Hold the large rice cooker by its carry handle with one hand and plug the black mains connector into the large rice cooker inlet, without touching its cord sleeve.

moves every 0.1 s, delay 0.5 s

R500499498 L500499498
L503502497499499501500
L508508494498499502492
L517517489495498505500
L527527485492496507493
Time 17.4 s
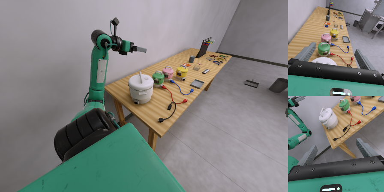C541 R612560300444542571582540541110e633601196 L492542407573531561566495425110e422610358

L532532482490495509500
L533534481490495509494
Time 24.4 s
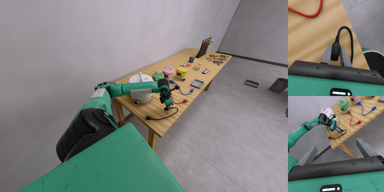C541 R612560300444542571582540541110e632601196 L547637373534594503508500400023e435595371

L496503491500519500500
L496503491500519500500
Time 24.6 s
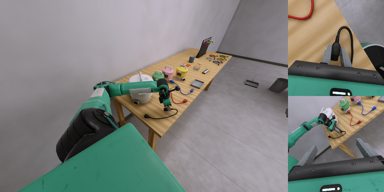C541 R612560300444542571582540541110e632601196 L546637372534594498495500400023e434594371

L495504491499519501500
L495506491499520501500
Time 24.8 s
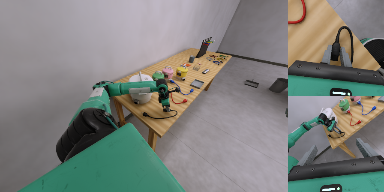C541 R612560300444542571582540541110e632601196 L545638370534594494481500402023e433594371

L495509490500519500500
L496510491500515500500
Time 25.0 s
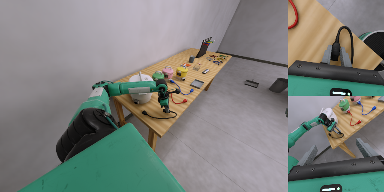C541 R612560300444542571582540541110e633601196 L544638368532594489466500406023e433593371

L496508493500511500500
L498504496500506500500
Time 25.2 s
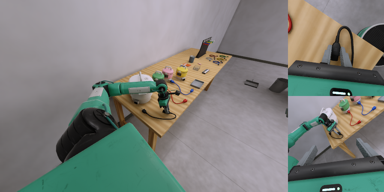C541 R612560300444542571582540541110e632601196 L543639366531594484454500411023e433594371

hold
hold
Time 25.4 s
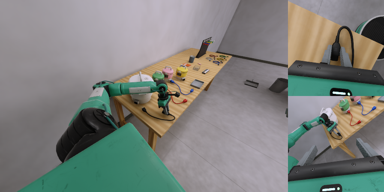C541 R612560300444542571582540541110e632601196 L542641365527594480441499419023e434594371

R497502501500499499500 L499500499500500500521
R494505504500498499496 L499499499
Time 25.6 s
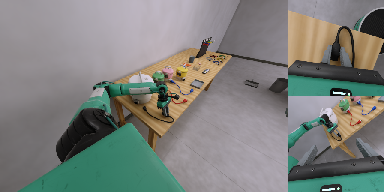C541 R612560300444542571582540541110e633601196 L541643363525594477434500425023e434595371

R490509508501496498500 L500494499
R487513511501495497500 L500486499
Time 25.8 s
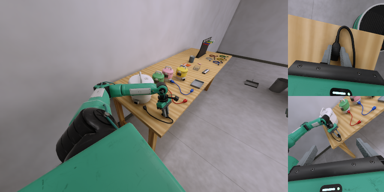C541 R612560300444542571582540541110e633601196 L541644363525594476431500428023e434595371

R485515512501495496500 L499476499
R484515512501495496495 L499468500
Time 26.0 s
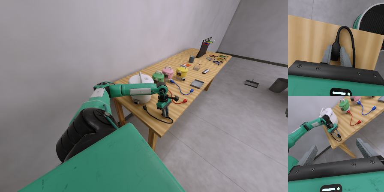C541 R612560300444542571582540541110e632601196 L541644363525594476431500428023e434595371

R484515512501494496500 L499465500500497500500
R485516512500494497500 L500468500499493500500
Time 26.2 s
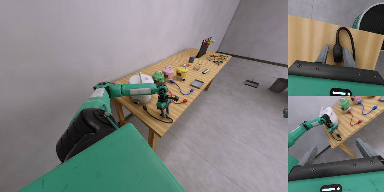C541 R610561302443543570582539543106e632602198 L541644363525594476431500428044e434595371

R485516512500494497500 L500472500498488499500
R485515512501495496495 L500474500497484499500
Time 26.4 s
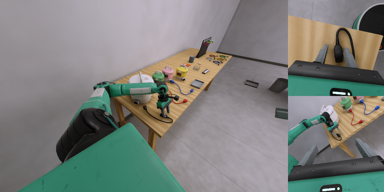C541 R607564304441544568581537546106e631603200 L541641362525594476431500428044e434594371

R484515512501495496500 L499473500497482499500
R485515512501495496497 L500472500497482500500
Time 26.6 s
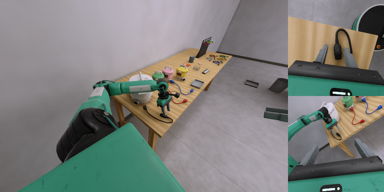C541 R604568307440545566580534550101e630604203 L541634363525594476431500427044e434591372

R485515512501494496500 L500470501497481500500
R485515512500494496500 L500469500496481499500
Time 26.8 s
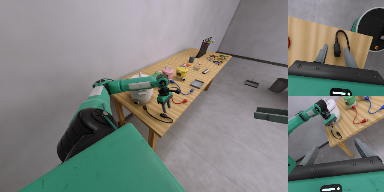C541 R601571310438547563578532553101e629605205 L541627363526594477436499423044e434590373

R485515512500495497500 L499467500496482499500
R485515512501495497495 L499466501497482499500
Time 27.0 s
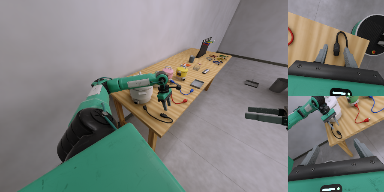C541 R598575313437548561577529556096e628606208 L541622363530593478446498416044e432588373

R486516512501495496500 L500466501497481499500
R486515512501494496497 L500466501497481499500
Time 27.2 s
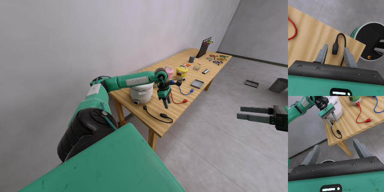C541 R595578316436549559576527559093e627607211 L541616364533593481458496409044e432586373

R485515512501494496500 L498467502497482500500
R485515513501495496500 L497467503497482500500
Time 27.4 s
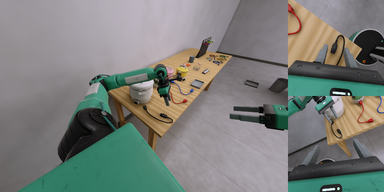C541 R591581319435551556574525563093e625607213 L541610364536592482471493405044e431584373

R485515512500495496500 L496470504497481499500
R485515512500494497495e490503517 L495472505497481499500
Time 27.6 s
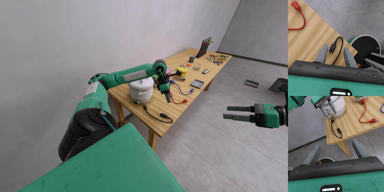C541 R588585322434552554572523566088e624608216 L541603364539591485484491402044e431582374

R486515512501495497500e489504516 L493474507497482499500
R485515512501495496497 L491477508497482499500
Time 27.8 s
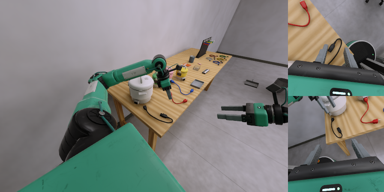C541 R585588325433554551569521569085e622608219 L541596365541591489498489401044e432580375

R485515512501494496500 L489479510497482499500
R485515512501494496500 L486481512497481500503
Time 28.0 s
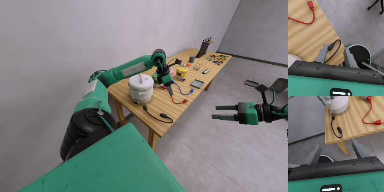C541 R582592328433556549567518571085e621608222 L540589366542590492511486402044e432578375

R486515512501495496500 L484483515496481500500
R486515512500495496495 L483485517496482499500
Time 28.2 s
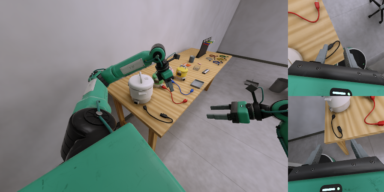C541 R579595331432557546564517575080e619609225 L539584367543590496524484404044e432576375

R485515512500495496500 L480488519497482499500
R486515512501495496497 L478491520497481499503
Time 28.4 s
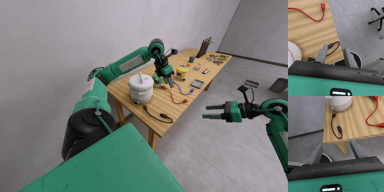C541 R576599333432559544562515577077e617609228 L537579369544590499536481409044e431574375

R486516512501495497500 L476494522497481500500
R486515512501494497500 L474496523497482500500
